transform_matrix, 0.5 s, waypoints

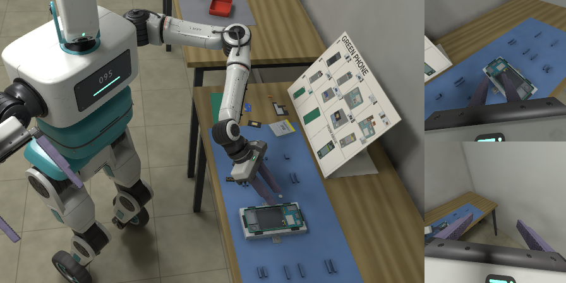R 387 -386 425, 87 -4 -48, -15 -97 -19, 128. L 648 140 80, 66 14 -73, 20 -98 0, 38. Base. Camera 814 -580 1102, -32 57 -75, 82 57 9
right matrix: 0.463 -0.147 0.874 0.387 -0.237 -0.971 -0.037 -0.386 0.854 -0.190 -0.484 0.425; gripper: 0.128
left matrix: 0.719 0.204 0.665 0.648 0.149 -0.979 0.140 0.140 0.679 -0.001 -0.734 0.080; gripper: 0.038
base: 0.000 0.000 0.000

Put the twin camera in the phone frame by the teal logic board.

right matrix: 0.464 -0.147 0.874 0.387 -0.237 -0.971 -0.038 -0.386 0.854 -0.190 -0.485 0.424
left matrix: 0.711 -0.360 0.604 0.572 -0.275 -0.933 -0.232 0.148 0.647 -0.001 -0.762 0.074
